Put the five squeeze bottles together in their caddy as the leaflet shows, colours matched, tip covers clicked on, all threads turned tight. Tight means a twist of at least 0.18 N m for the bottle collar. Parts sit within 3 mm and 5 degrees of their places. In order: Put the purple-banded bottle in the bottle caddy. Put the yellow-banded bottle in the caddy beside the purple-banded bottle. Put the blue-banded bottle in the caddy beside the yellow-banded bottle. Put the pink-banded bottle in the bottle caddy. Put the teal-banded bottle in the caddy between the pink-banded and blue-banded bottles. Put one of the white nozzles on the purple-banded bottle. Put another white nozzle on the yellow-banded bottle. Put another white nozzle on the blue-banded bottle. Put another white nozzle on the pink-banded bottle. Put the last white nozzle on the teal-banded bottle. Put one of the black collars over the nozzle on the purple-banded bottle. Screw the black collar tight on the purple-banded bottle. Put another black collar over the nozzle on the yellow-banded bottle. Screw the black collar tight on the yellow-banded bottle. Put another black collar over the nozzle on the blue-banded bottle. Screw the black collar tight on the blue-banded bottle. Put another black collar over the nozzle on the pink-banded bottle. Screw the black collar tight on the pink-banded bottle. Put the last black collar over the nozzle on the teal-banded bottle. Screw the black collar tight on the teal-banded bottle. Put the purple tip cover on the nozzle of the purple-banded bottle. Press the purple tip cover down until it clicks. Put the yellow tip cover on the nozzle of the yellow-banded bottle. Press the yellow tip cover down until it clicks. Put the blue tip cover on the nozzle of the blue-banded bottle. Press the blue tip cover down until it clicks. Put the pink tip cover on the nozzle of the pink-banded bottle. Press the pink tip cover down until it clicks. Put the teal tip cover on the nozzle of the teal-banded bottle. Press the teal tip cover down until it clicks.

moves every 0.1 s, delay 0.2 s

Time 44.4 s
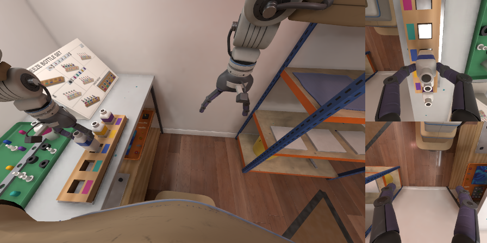C552 R535577323500600500401500511126t500426646i500574647e576502289 L406599308499600501400499505035t500526646i500474646e444489294

L501498499
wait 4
L499499499
hold
L499499499
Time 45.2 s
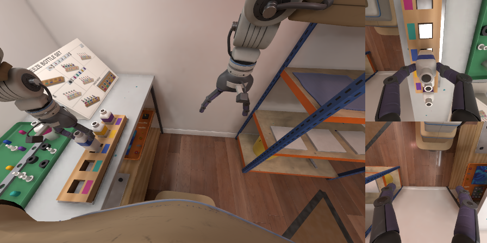C552 R535577323500600500401500511126t500426646i500574647e576502289 L406599308499600501400499505035t500526646i500474646e444489294

hold
hold
hold
L501503500
L501509500500499500500
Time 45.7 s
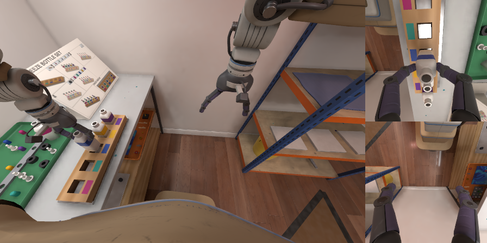C552 R535577323500600500401500511126t500426646i500574647e576502289 L406599308499600501400499505035t500526646i500474646e444490294

L501514500
L501517499
L501517499
L500514499
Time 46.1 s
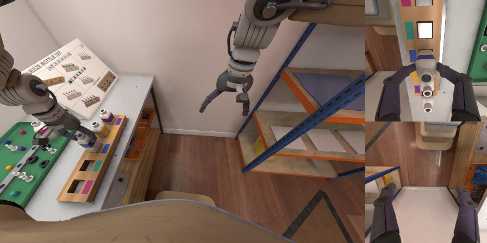C552 R535577323500600500401500511126t500426646i500574647e576502289 L406606309499600501400499504035t500526646i500474646e443494298

L500511499
L501507498
hold
hold
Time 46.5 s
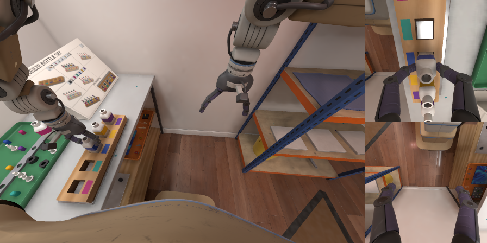C552 R535577323500600500401500511126t500426646i500574647e576502289 L406611309499600501400499504035t500526646i500474646e442498301

hold
L500499499
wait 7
Lt500484495i500523492
Lt500492498i500511497
Lt500501500i500500501
Lt500502500i500498500
Lt500503500i500498500
hold
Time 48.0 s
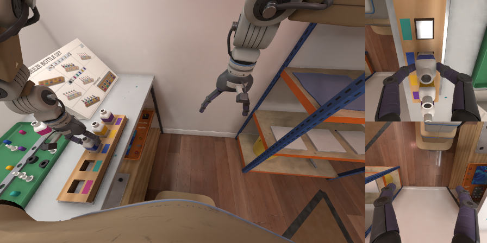C552 R535577323500600500401500511126t500426646i500574647e576502289 L405611309499600501400499504038t500528646i500473647e442498301

L501498499
L501490499t500506500i500494500
L501479498i500493500
L499466499499502501500
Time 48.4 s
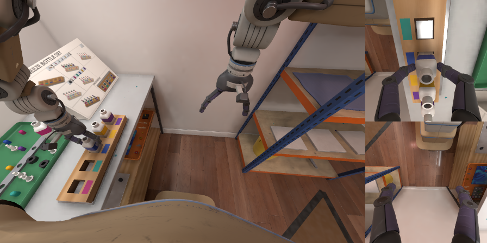C552 R535577323500600500401500511126t500426646i500574647e576502289 L406611309499600501400499504042t500530646i500471646e442498301

L496455501497506503500
L483461506495512506500
L463480512492518508500
L450497516490520509500
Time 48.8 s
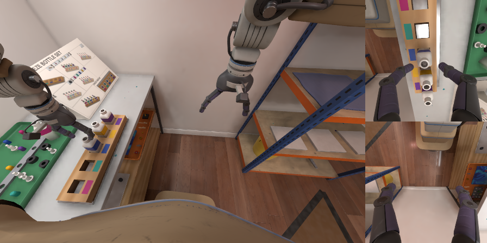C552 R535577323500600500401500511126t500426646i500574647e576502290 L402594310494600498401495513054t500535646i500465646e447489293

L446503518489519508500e475522522
L447504517489519508500t500501500e473525521
L447504516489519508500
L448504516489519507500
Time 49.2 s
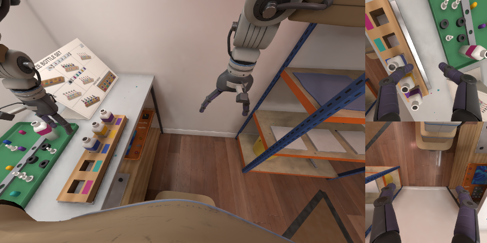C552 R535577323500600500401500511126t500426646i500574647e576502289 L383594316483598487409489539054t500535646i500465646e440495299

L449504517489518506500
L450505516488517506500
L451505515488517506500
L459505513490514505500
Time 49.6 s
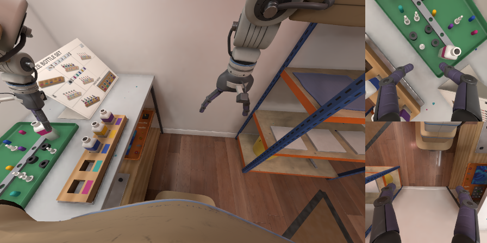C552 R535577323500600500401500511126t500426646i500574647e576502289 L357597325468591474426492567055t500536646i500465646e423511308

L469505510492511503500
L479504506495508502500
L486502503497505502500
L493500501498503502500
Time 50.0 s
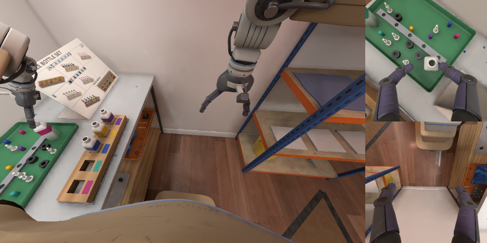C552 R535577323500600500401500511126t500426646i500574647e577502289 L343599329460586469437499578055t500536646i500465646e414520309

L498499499
L500498499
hold
hold
hold
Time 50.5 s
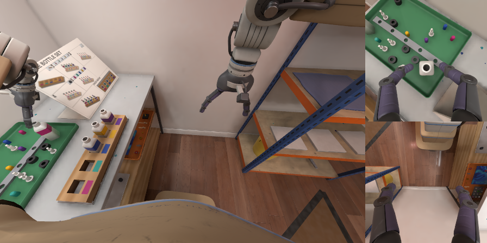C552 R535577323500600500401500511126t500426646i500574647e577502289 L340600330457585468440500580055t500536646i500465646e410523308

hold
hold
L502498498
hold
L502498498
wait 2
L501507498
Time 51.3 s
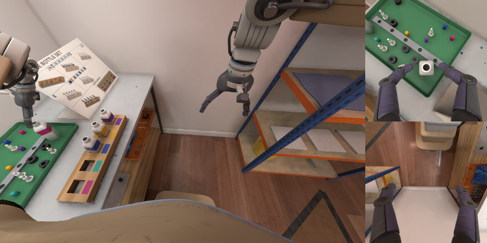C552 R535577323500600500401500511126t500426646i500574647e577502289 L340600330457585468440500580055t500536646i500465646e410523309

L501517498
L501522499501501499500
L502522499t500495500i500505500
L501517498
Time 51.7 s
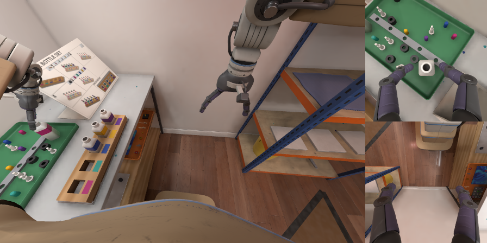C552 R535577323500600500401500511126t500426646i500574647e577502289 L340605330457585468440500580055t500536646i500465646e410526309

L501512498500500501500
L501505498t500496500i500505500
L502500498t500496500i500505500
Lt500496500i500505500
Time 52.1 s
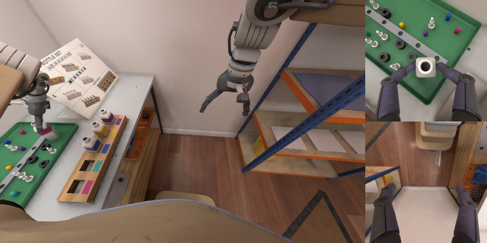C552 R535577323500600500401500511126t500426646i500574647e577502289 L340612330457585468441500581046t500531646i500469646e408531309

Lt500496500i500505500
Li500505499
Lt500491498i500514496
L502496498t500485495i500523492
L504486496500498500500t500484495i500524492
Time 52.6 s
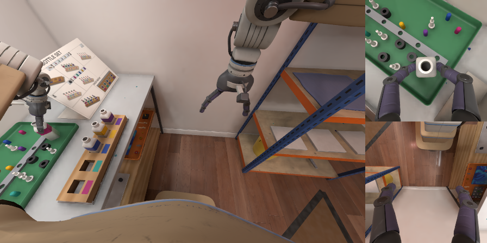C552 R535577323500600500401500511126t500426646i500574647e577502289 L340612330457585469441500581039t500528646i500473647e409531309

L508475492501496499500t500483495i500524492
L520470481502491498500
L533470470502486498500
L541476463501483499500
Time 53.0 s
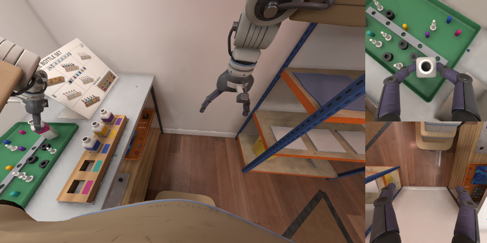C552 R535577323500600500401500511126t500426646i500574647e577502289 L341608329459585468439500579035t500527646i500475646e411527309

L544482459501482499500
L545490457500481498500
L545496457499481498500
L546499457499482499500e525482492
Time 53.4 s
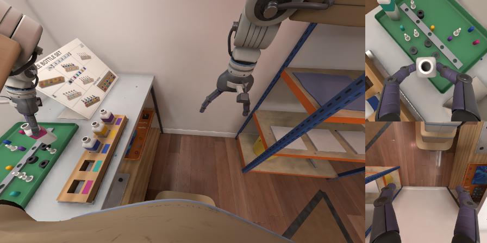C552 R535577323500600500401500510126t500426646i500574647e576502289 L357598315468587463422498563035t500526646i500475646e426513309

L547499457499482499500e524484491
L547499457498482499500e522488492
L546499457497481500500
L544500459497482500500
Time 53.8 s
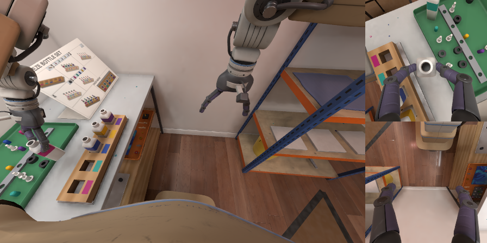C552 R535577323500600500401500510126t500426646i500574647e576502289 L377597297480588457409499541035t500526646i500475646e438505306

L540501463497484500500
L534502469497487500500
L526503476497490500500
L517502483498493500500
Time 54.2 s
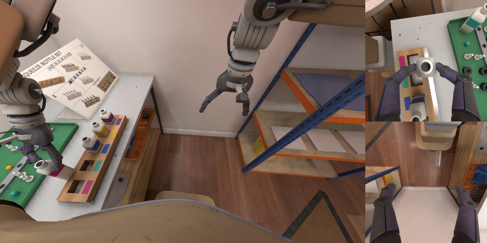C552 R535577323500600500401500510126t500426646i500574647e576502289 L395598280491586451401499516035t500526646i500475646e447502302

L510501490498496500500
L505500495
L502499497
hold
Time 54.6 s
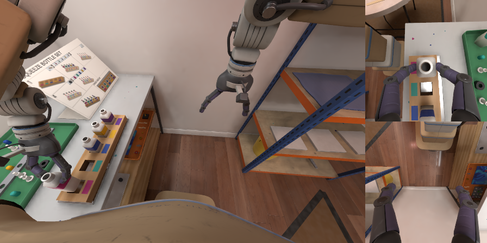C552 R535577323500600500401500511126t500426646i500574647e576502289 L403599273496585447400499506035t500526646i500475646e450502301

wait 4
L500499499
hold
hold
L501503498502499500500
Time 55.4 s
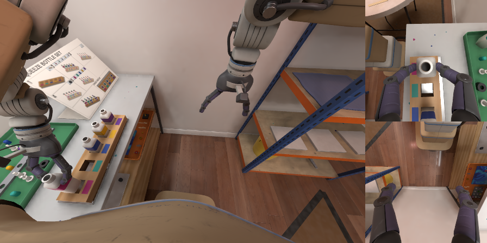C552 R535577323500600500401500511126t500426646i500574647e576502289 L404599272496585447400499505035t500526646i500475646e450502301

L501508498503499500500
L501514498
L501517499501500500500e493511507
L501517499
L500514499
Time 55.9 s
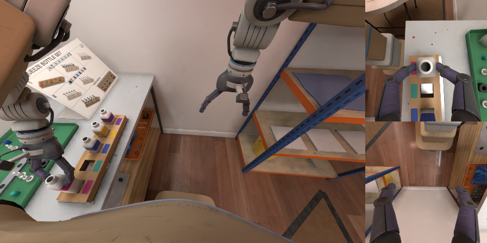C552 R535577323500600500401500511126t500426646i500574647e576502289 L404603272497586449400499504035t500526646i500475646e449504303

L501510499
L501507499
L501503499
hold
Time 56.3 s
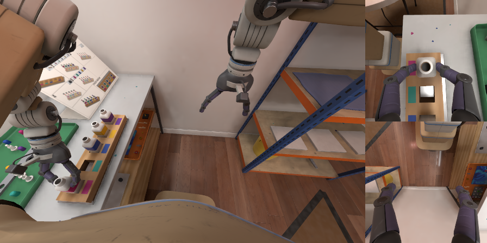C552 R535577323500600500401500511126t500426646i500574647e576502289 L404610272497586449400499504035t500526646i500475646e447509306

R500499499
hold
L500501499
L500492499
L501482498
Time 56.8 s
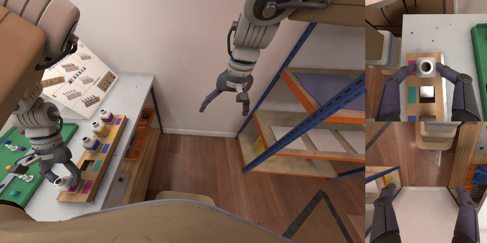C552 R535577323500600500401500510126t500426646i500574647e576502289 L404610272497586449400499504035t500526646i500475646e446509306

L501476498
L501477498
L500483498
L500489499
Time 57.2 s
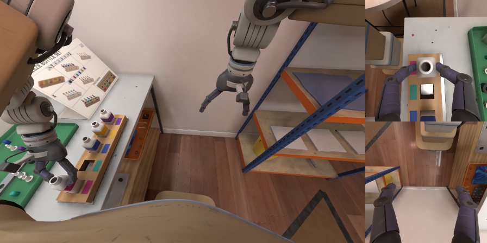C552 R535577323500600500401500511126t500426646i500574647e576502289 L404603272497586449400499504035t500526646i500475646e449503302

L500494499
hold
L501498499
hold
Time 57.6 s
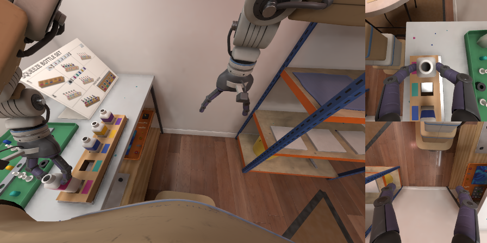C552 R535577323500600500401500511126t500426646i500574647e576502289 L404599272497586449400499504035t500526646i500475646e450501301

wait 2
L500502499500500501500
L500507499
L500513499
L501517499e495512509
